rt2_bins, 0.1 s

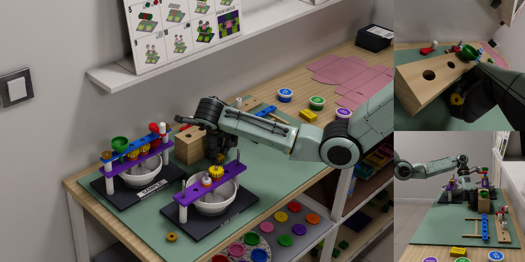R 659 -11 35, 0 -2 -100, 5 -100 2, 29, tips 19 30 149, 31 78 150, 8 78 149, -13 49 70. Base. Camera 115 1134 1000, 39 -72 -57, -87 -49 3

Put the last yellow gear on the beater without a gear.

0 126 134 137 128 128 135 223 128 128 128 128 128 128 128 128 128 128 129 127 128 128 128
